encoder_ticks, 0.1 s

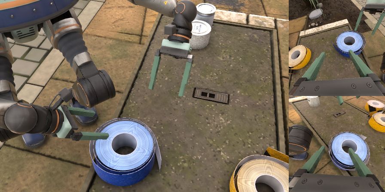R joints 29 17 -63 75 77 -48 118, 369 73 139, -5 74 -67, 100 3 -3, 80. L joints -13 20 20 103 -114 73 -73, 399 286 207, 51 -55 -66, -79 -61 -9, 80. Torso joints 91. Camera 844 -43 794, -58 33 -75, 49 87 0
2376,2240,1331,2906,2927,1506,3388,80,1905,2272,2271,3215,751,2883,1222,80,91

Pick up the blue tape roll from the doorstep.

2396,2182,1275,2888,2789,1514,3530,80,2024,2292,2191,3133,690,2921,1290,80,92
